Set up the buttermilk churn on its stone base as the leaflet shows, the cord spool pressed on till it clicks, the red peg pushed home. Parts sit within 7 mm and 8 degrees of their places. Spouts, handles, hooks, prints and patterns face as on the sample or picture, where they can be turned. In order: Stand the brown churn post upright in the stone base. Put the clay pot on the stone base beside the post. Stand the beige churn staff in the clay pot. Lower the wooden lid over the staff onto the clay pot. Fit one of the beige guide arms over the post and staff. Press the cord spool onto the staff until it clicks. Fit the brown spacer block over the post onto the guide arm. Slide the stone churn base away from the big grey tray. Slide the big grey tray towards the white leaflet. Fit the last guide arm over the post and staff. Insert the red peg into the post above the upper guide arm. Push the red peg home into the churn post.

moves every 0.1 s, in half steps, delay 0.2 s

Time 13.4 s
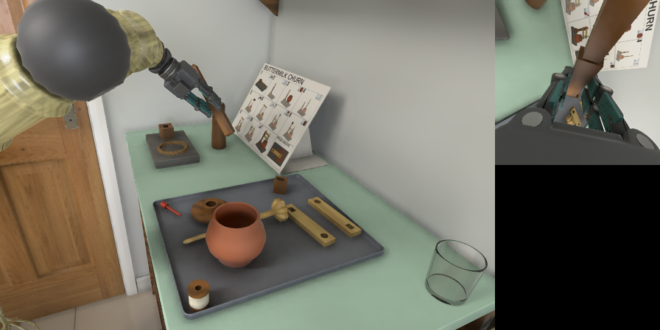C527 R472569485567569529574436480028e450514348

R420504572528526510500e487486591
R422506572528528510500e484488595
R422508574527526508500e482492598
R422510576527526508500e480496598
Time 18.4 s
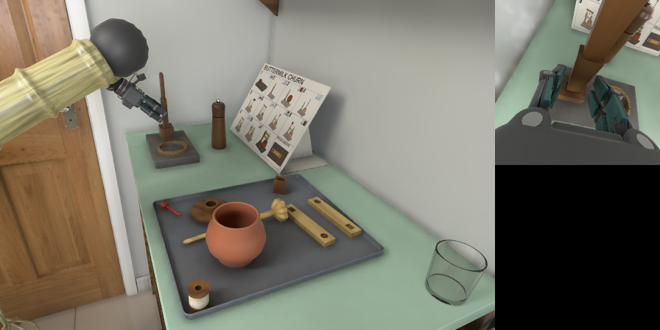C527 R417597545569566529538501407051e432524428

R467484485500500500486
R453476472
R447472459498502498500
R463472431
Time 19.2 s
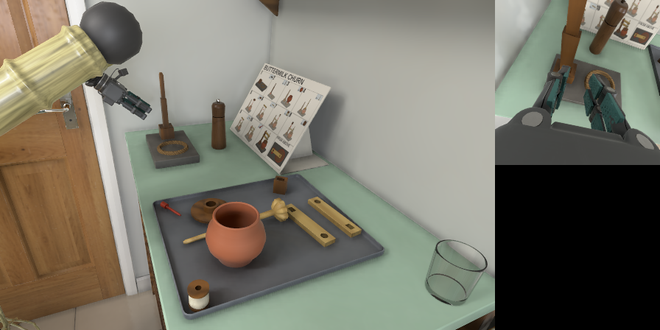C527 R406590530570566527537499407037e433516420

R533484394494506501500
R539484395494504499500
R545484396494504499500
R548484400496506501500e531502396
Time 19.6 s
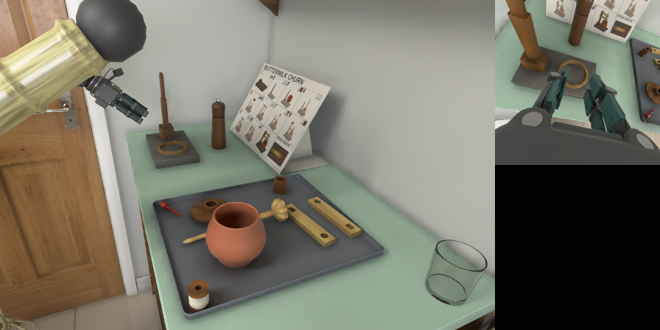C527 R411586507571567523534496406037e440512402

R550486402496506501500e531508392
R552488401494504501500e526510389
R554490401494504499500e522512388
R556490403494504499500e518518386
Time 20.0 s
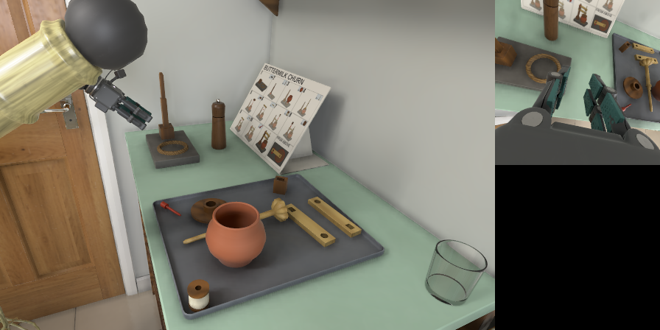C527 R421582485572567520532494405037e447511379

R557490405494504501500
R559490406496504501500
R559492408496504499500
R561492408496504499500
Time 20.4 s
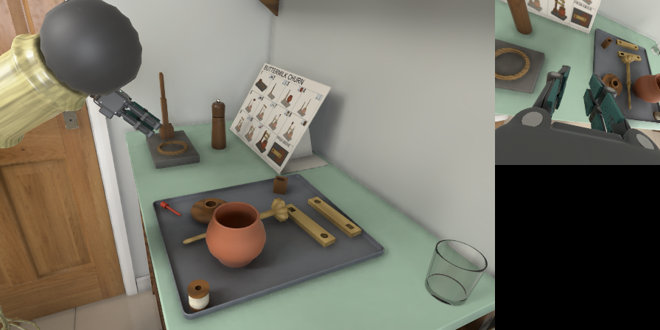C527 R433580464572568516530490405037e451515354

R561494408496506499500e499550385
R562496410496506499500
R564498412494504499500
R564496412494504499500
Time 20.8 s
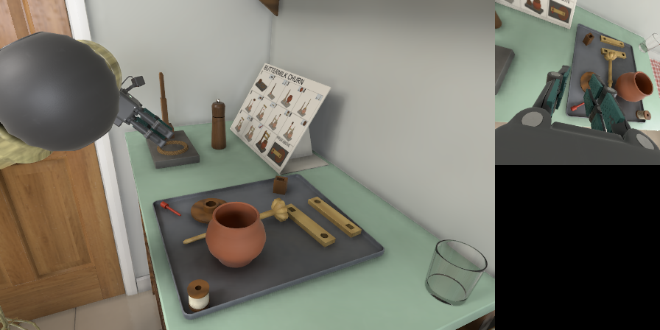C527 R447579444573568512527488405037e451524328

R562498412
R564500412496504499500
R566502411496504499500
R564504416496504499500
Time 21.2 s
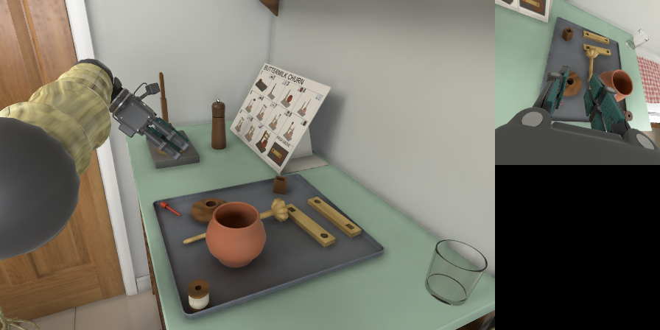C527 R461578425573568508525485404037e448537304

R566508415496504499500
R566510415494504499500
R564514416494504499500
R565518418496504499500
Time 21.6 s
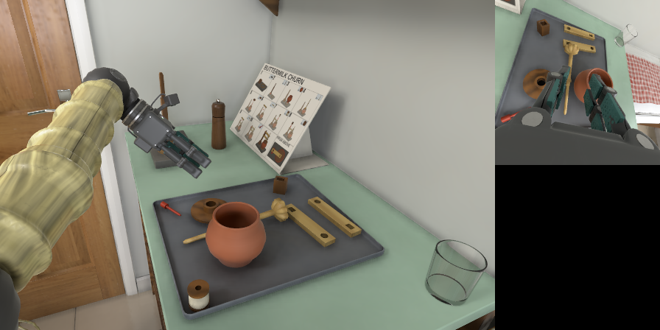C527 R475580406573568504523482404037e442555285

R561524420496504499500
R553528432496504499500
R540528446496504499500
R527524464
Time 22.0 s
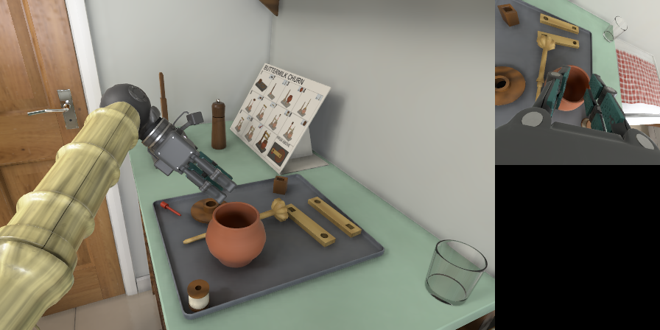C527 R488583390573568501521479404037e434573272

R515516480498502498500
R505506491
hold
R498500502
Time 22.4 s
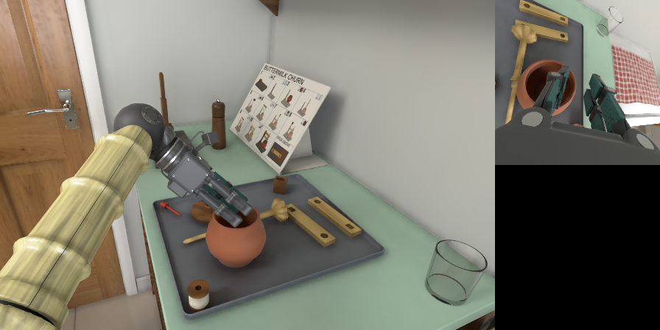C527 R496589379574568497518476405037e429582267

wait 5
R498498502
hold
R498498502
hold
hold
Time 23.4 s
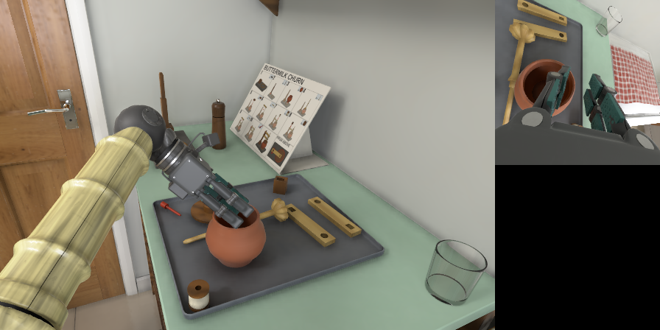C527 R497589379574567497518476405037e429582267

R506512499
R514526498500502498500
R514534498
R508534499
R504530499
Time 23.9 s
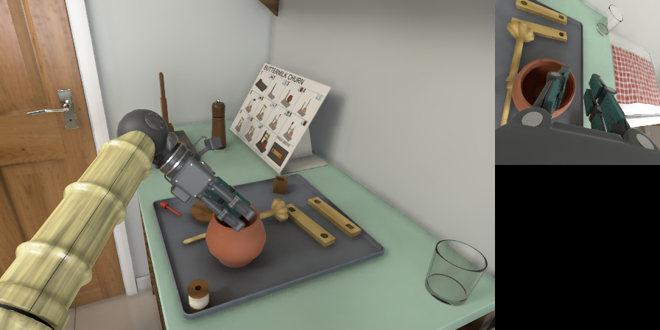C527 R498592378574567497517476405037e429582267

R502524500
R502512502
hold
hold
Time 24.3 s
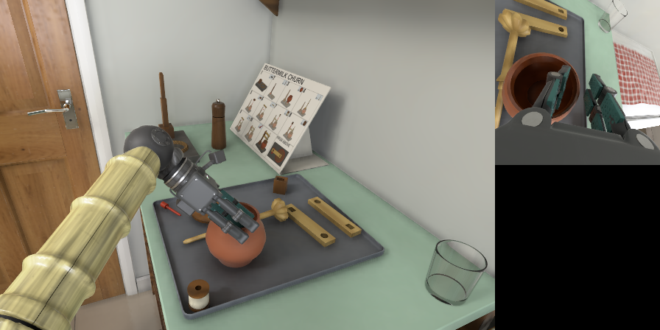C527 R500599378574567496517476404037e428584266

R498498500500500500463
hold
hold
hold
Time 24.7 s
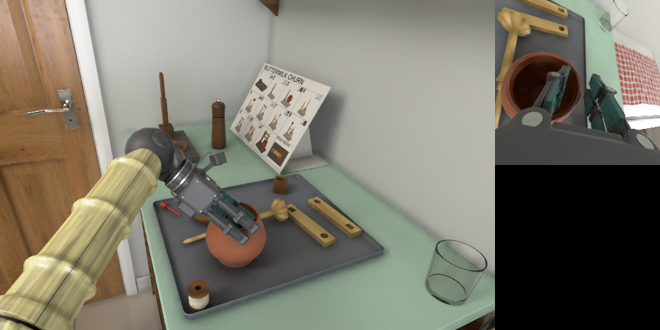C527 R500599378574567496517476404036e428584266

R498498500
R498488500
R498476502
R498464502
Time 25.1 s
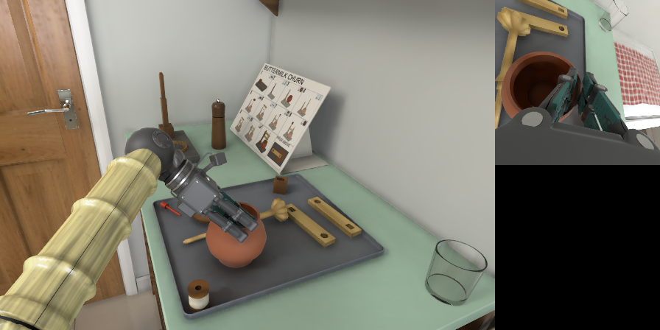C527 R500599378574567496517476404013e428584266

R498460502
R496466501502500500500
R496476501
R498486500
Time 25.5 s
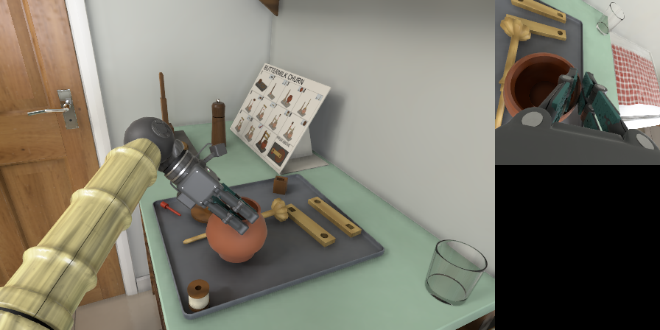C527 R500594378574567496517475405013e429582267

hold
hold
hold
hold
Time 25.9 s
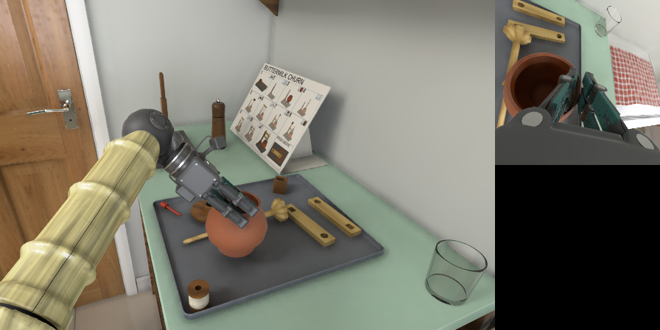C527 R500591378574567496517476404012e430582267

R487486510502498500500
R473474522502494500500
R457462539500492502500
R446454557500490502500
R440452572500488502500
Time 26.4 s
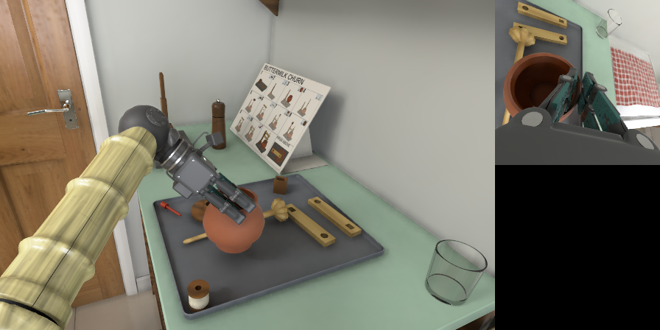C527 R499589379574567498518477405012e430581268

R439458582500486502500
R440464588500484502500
R444470589503484504500e530434552
R449474590503484504500
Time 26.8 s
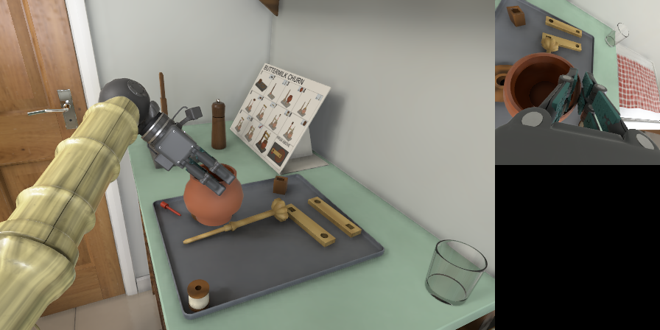C527 R486580394573568504528476407012e436567275

R453482590502484502500
R455484594502484502500
R453484596500486502500
R452486600500486502500
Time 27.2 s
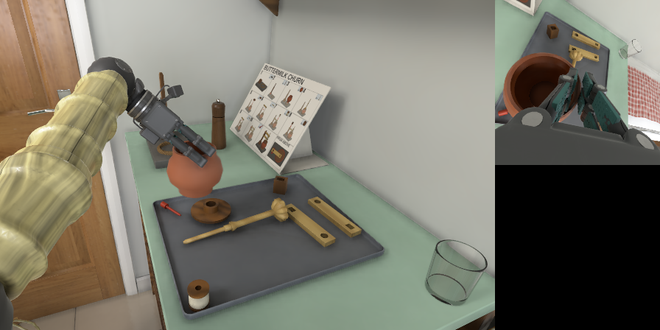C527 R475575413571569513538478410012e443552287

R456490599502484502500
R460496597502484502500
R460498597502484500500
R460498601502484500500
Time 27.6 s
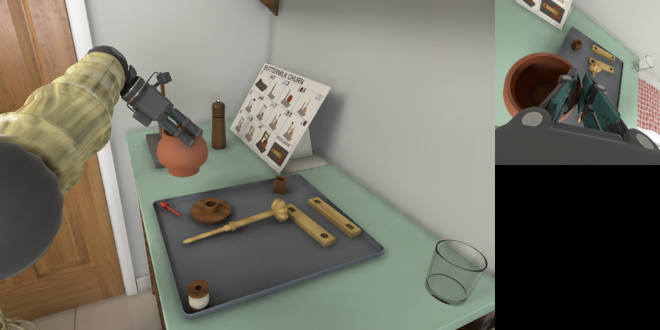C527 R465572434569570521548478415012e447536304

R463500603502484502500e513462589
R464504600502486502500e513470591
R468508600504486499500
R468510602504484499500
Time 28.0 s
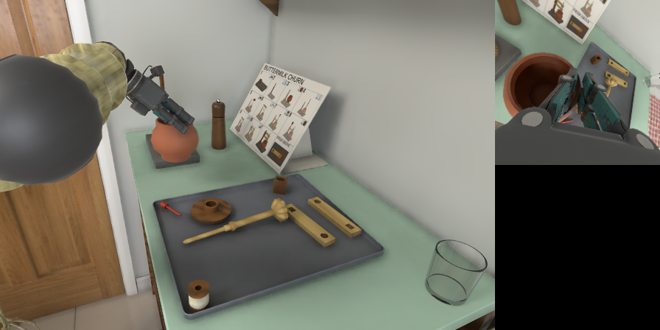C527 R457572455566570528557478421012e450525323

R469512604502484500500
R470514601502486500500
R474518601504486499500
R478522600504486499500
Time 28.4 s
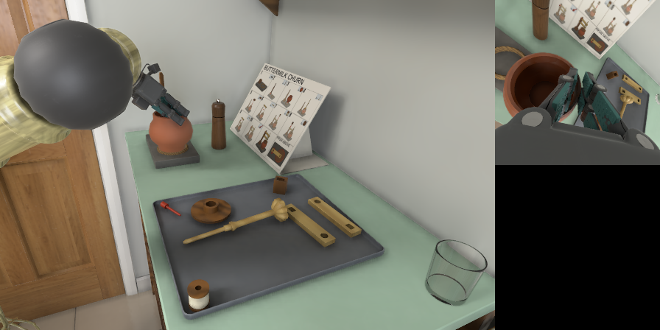C527 R451575477563569536565479427012e452519343

R480526596502486500500e503508587
R483528587502488500500
R491526574502492500500
R496520553502494500500
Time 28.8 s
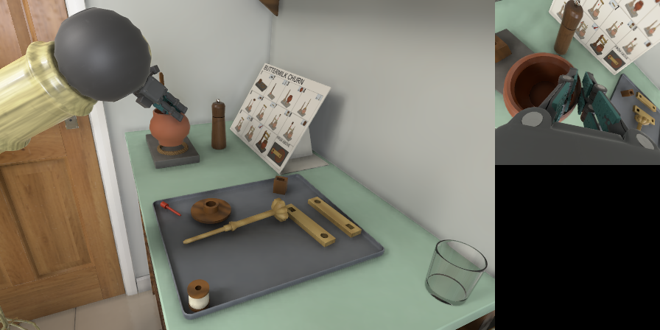C527 R446580498559569542572479433012e452518363

R495514535502494500500
R497508521
R500504512
hold
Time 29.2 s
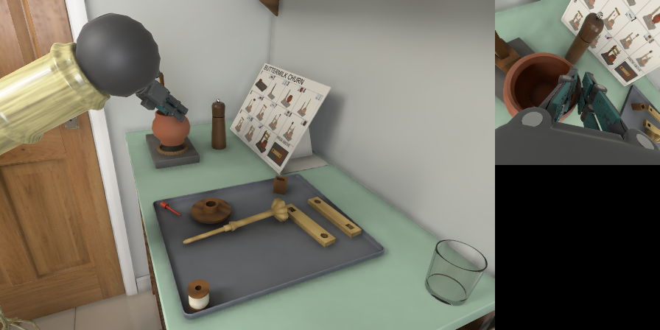C527 R444585510558568546575479437012e452520374

hold
hold
hold
hold
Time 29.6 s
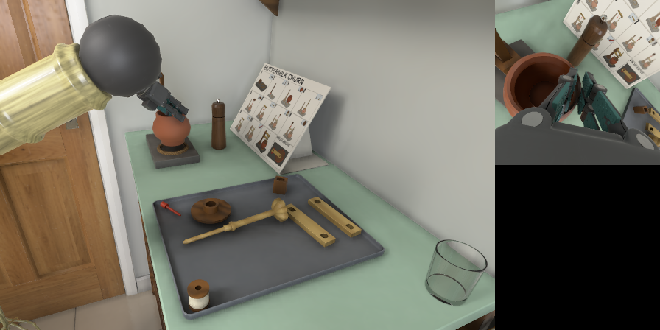C527 R444586512557568546575479437012e452520376

hold
hold
hold
R498498498
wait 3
R496508503502498502500
R494518503
R496520503
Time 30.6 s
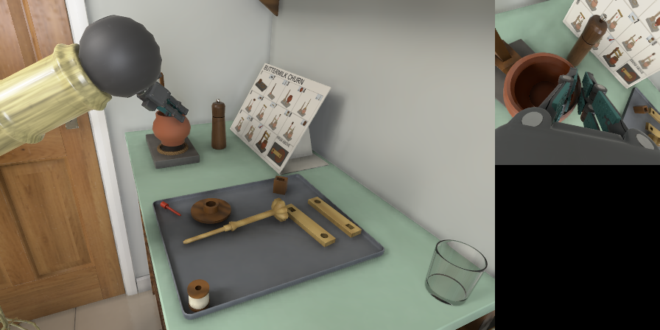C527 R444586512557568546575479437012e452520375

R496516503500500502500
R496514501
R498512498
R500510500
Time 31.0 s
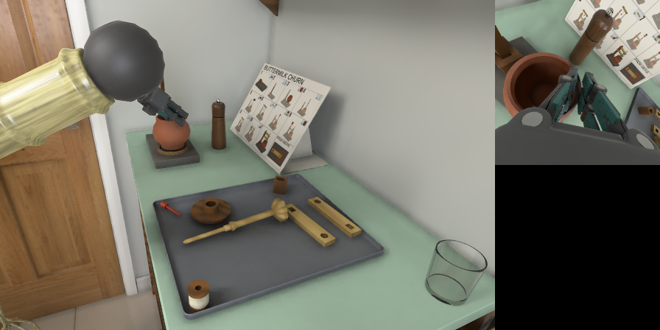C527 R444590513556568547576480438012e453522376

R498510500
hold
hold
hold
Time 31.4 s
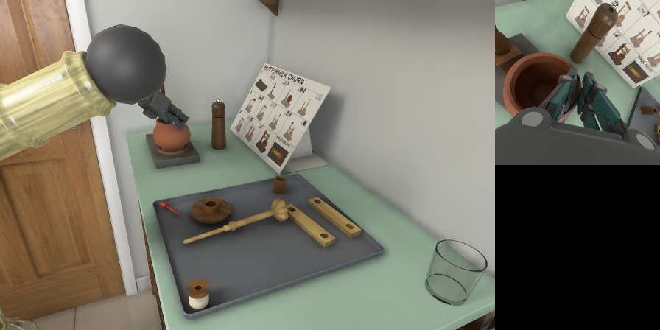C527 R444593513556568547576481437012e453523377

hold
hold
R500502500500500500525
hold
hold
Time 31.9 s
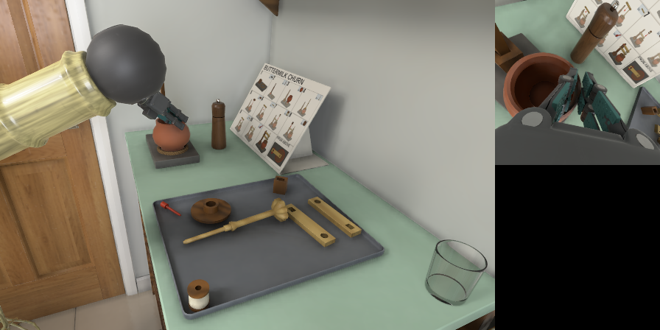C527 R443593512557568547576480437012e453523377

hold
R498490498
R493472497
R491452491500500500493
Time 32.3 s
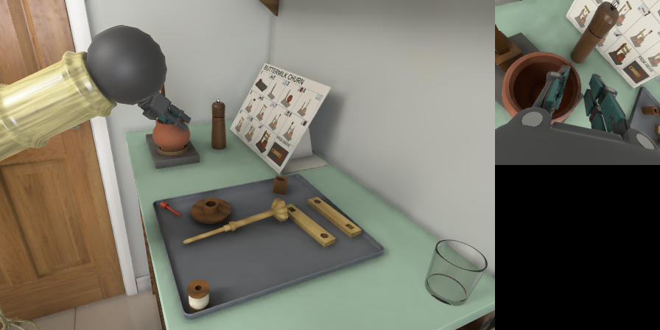C527 R443593512557568547576480437038e453524377

R488438486
R489438463500502502500e496480456
R492448432501506504500
R502462407503510506500
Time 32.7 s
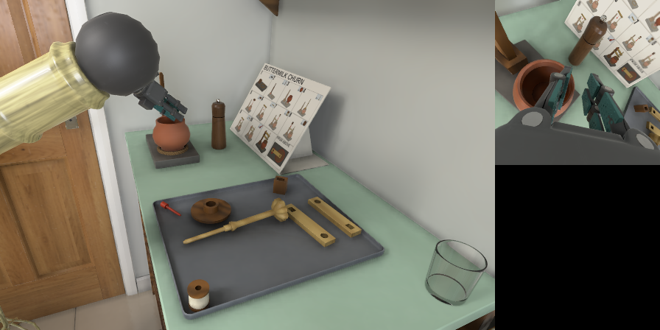C527 R441583510556568547576481437031e452519374

R511474395503512506500
R517486396503512506500
R525494397501512504500
R531502396501512504500
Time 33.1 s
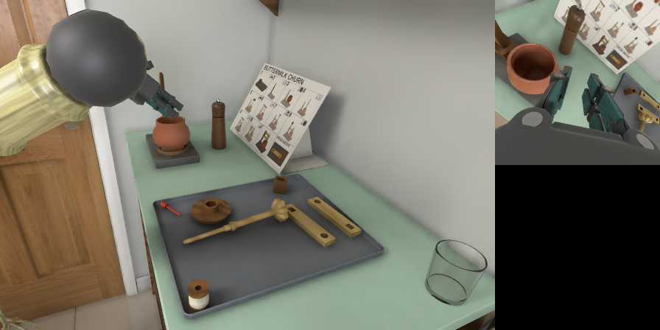C527 R442575490557569545572485432030e452518356

R533508398503512506500e503544394
R536514400503512506500e501552395
R538518401501512506500e495554398
R540522403501512506500e489558400
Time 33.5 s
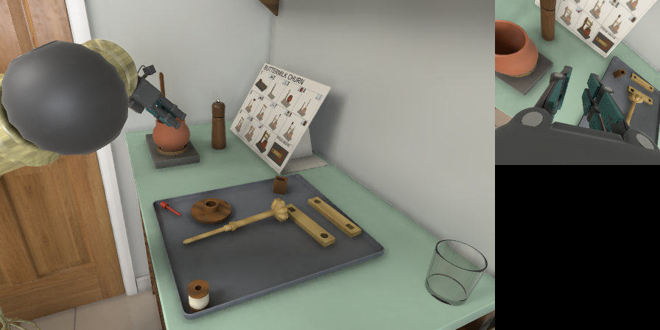C527 R449576468558570542566489426030e453524333

R541524405501514506500e487562399
R541528405503514504500
R541532407503512504500
R539534409503512504500
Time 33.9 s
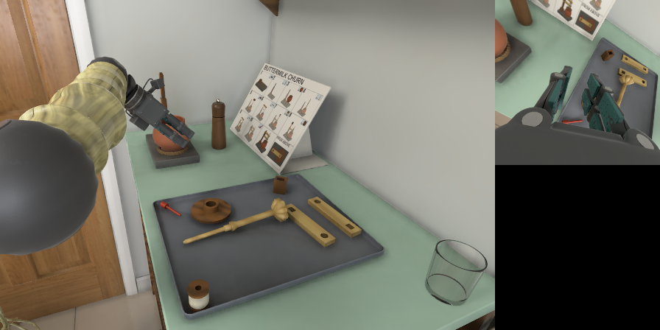C527 R458581447559572538560493420030e451537310

R539538411501512504500
R538544414501512504500
R536548414503512504500
R532552414503514504500
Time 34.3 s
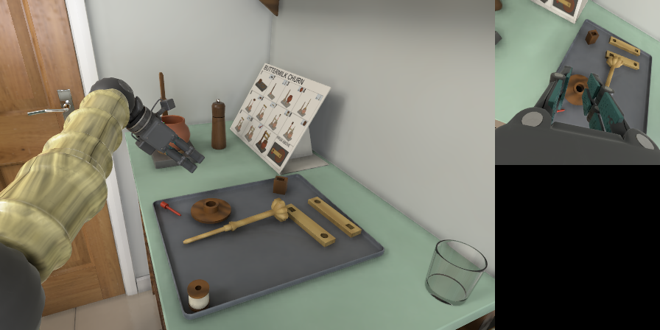C527 R467589427560573534553496415030e445553290

R528556419503512504500
R522560432503512504500
R514556445502510502500
R504544461500508502500
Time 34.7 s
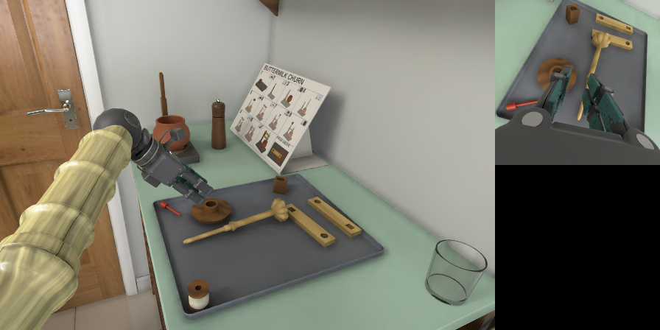C527 R474601409560574531545500411030e436572274

R500532476
R498518488500502500500
hold
hold
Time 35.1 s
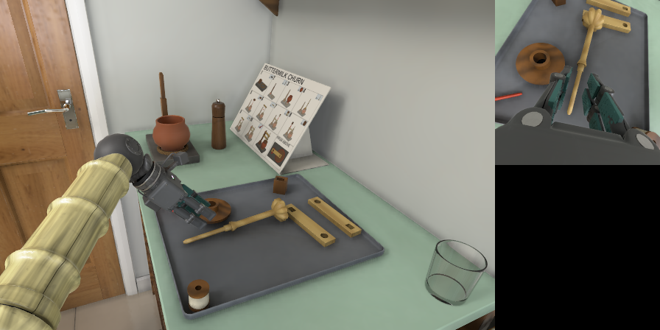C527 R476610401561574528541501409030e429582267

hold
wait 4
R500500502
hold
hold
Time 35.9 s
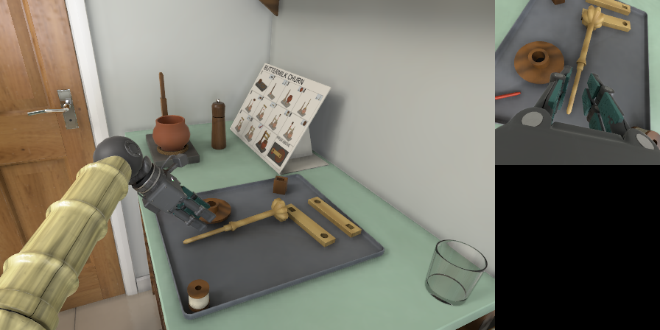C527 R476610401561574528541501409030e429582266

R498498502
hold
R500500502
R504510501498502498500
R510522501
R513526504
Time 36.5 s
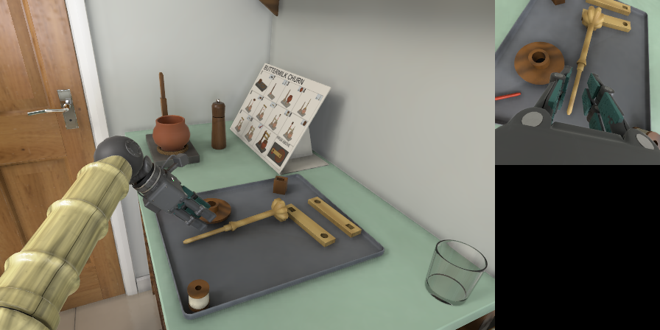C527 R476610401561574528541501409030e429582266

R511528504
R509528505
R511526504
R509522505
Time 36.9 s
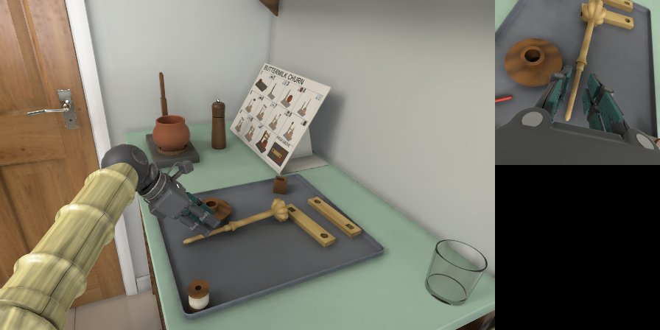C527 R478615402562574527540500408030e430581267

R507518505
hold
hold
R498500500500500500490
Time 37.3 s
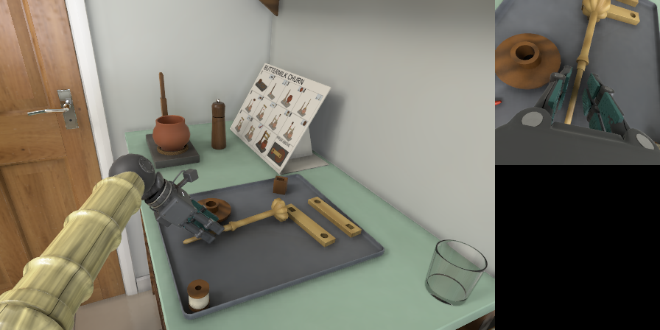C527 R481620403562574527540500408030e431581268

R498500500500500500469
hold
R500500500
hold
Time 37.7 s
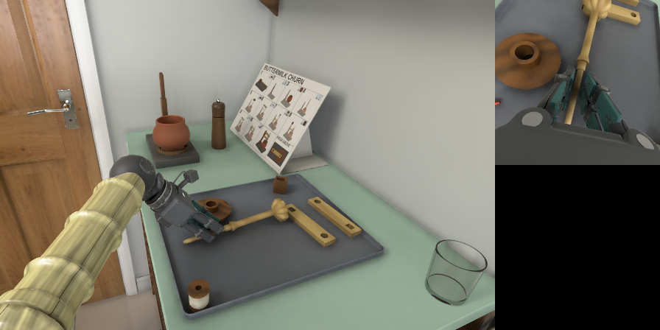C527 R481621403562574527540500408010e431581268

hold
R498492500
R498476500
R498458502
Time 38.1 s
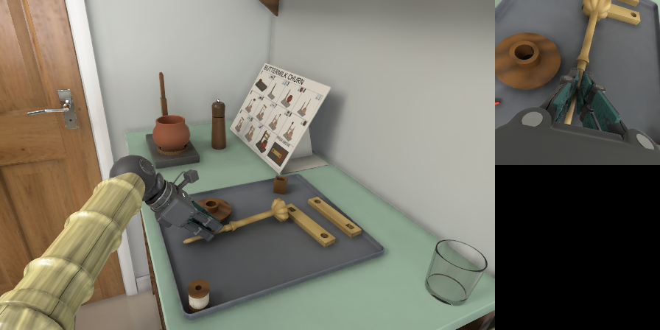C527 R481621403562574527540500408009e430581268

R500448502
R498452502
R498464502
R500478500
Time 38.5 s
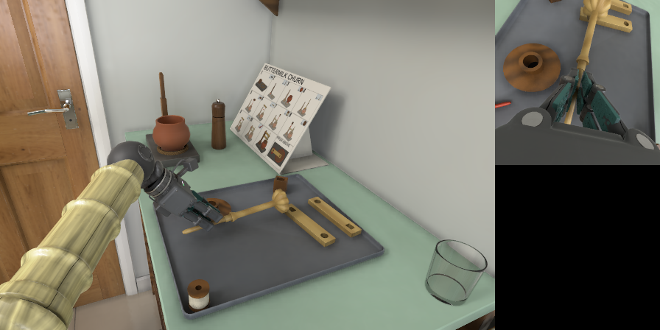C527 R481612403561574527540500408009e431580268

R500490500
hold
hold
hold
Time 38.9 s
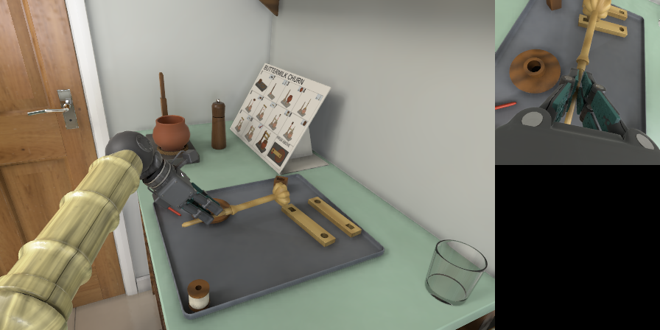C527 R481608403561574527540500408009e431579269

hold
R489484508495492495500
R478466515489482492500
R466446529480470489500
R460432542473458484500
R460426556469452480500
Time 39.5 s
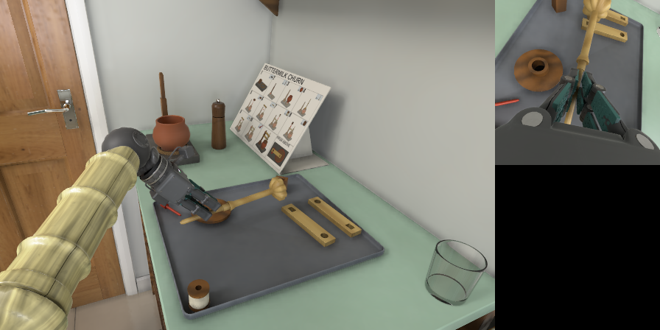C527 R479605404562573528546495411009e432578269

R459426565467448479500
R462426572466448477500
R465430576466448477500e533422562
R467432578466448475500e530422566
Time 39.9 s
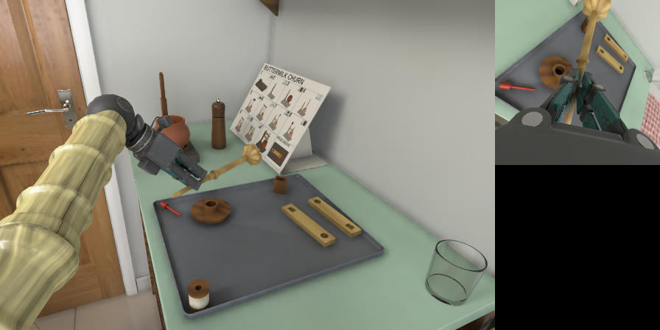C527 R470590415561572533570470436009e438566278

R469436579466448475500e526422567
R470436583468446472500
R470438585468446472500
R470440587467448470500
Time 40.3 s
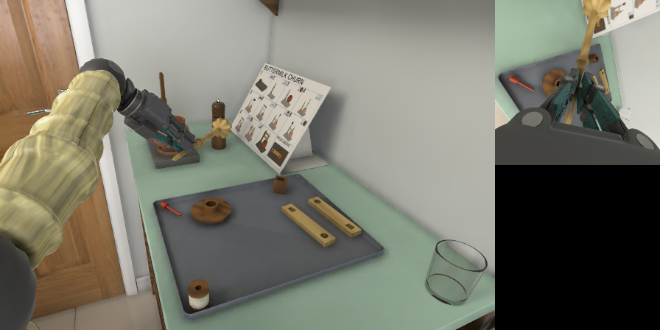C527 R463576432560571537580444477009e445548292

R470442587467448470500
R473444589465446469500
R473446589467446466500
R473450589469448466500e497440575
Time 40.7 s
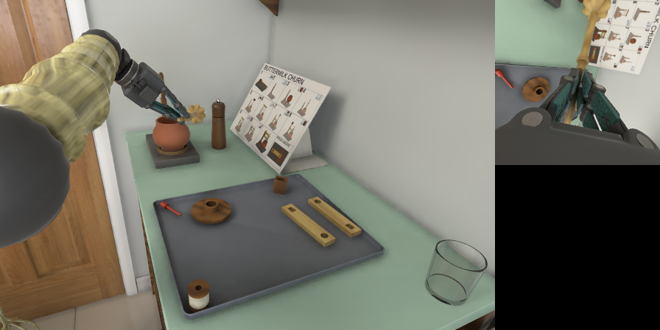C527 R456563451559568543566428524009e447530308

R473452589469448466500e495446576
R473454589466448465500e493448574
R472456587468450464500
R472460585468450464500
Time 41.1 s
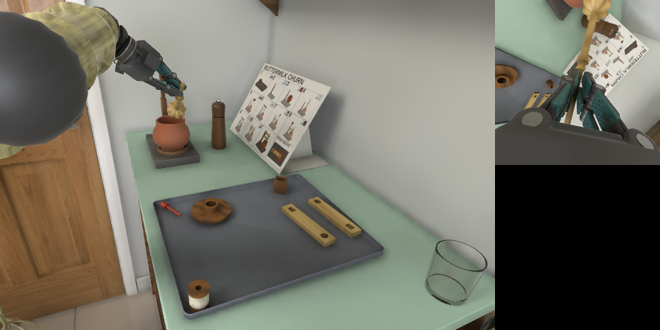C527 R451552470558566548530428563009e447516325

R470464585468450462500
R470470583470450460500
R470474581470450460500
R469480577470452460500
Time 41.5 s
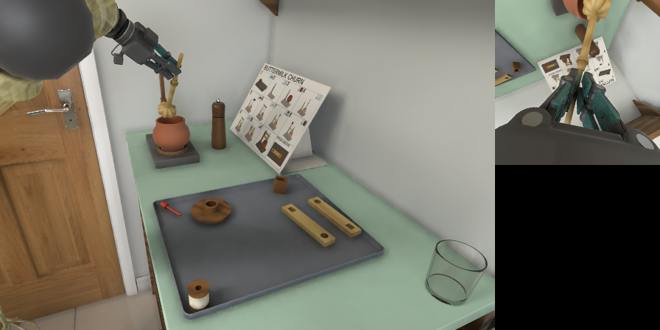C527 R444543488556563553485445582009e443505342

R468486571470452460500e485476561
R467496562472456464500e489484550
R471502547477464469500
R476506530484474476500
